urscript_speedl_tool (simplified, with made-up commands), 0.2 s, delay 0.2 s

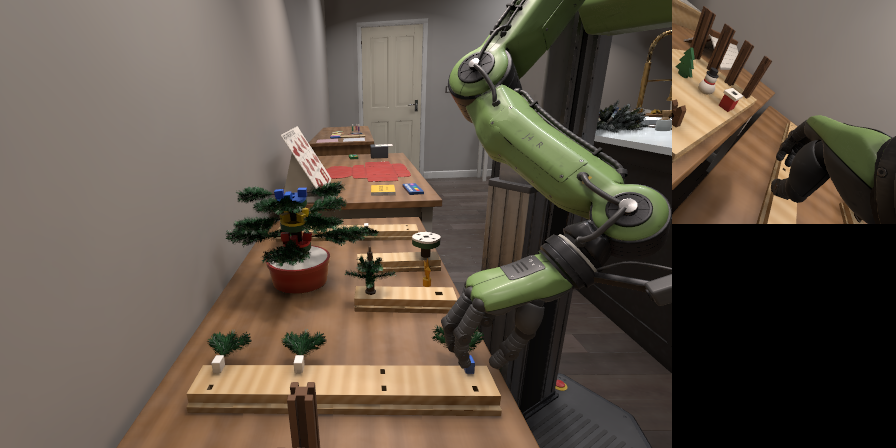R 164 310 380, -22 97 5, -97 -23 5, 26, tips 15 26 124, 24 67 125, 6 68 126, -10 40 66. Base. Camera 1170, -2 32 95, 100 5 0

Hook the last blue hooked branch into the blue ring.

speedl(in_tool([-0.178, -0.046, 0.082, 0.22, -0.04, 0.02]), a=5)
rq_move(185)
set_thumb([0.000, 0.000, 0.000])
set_index([0.000, 0.000, 0.000])
set_middle([0.000, 0.000, 0.000])
set_ring([0.000, 0.000, 0.000])
set_base([0.000, 0.000, 0.00])
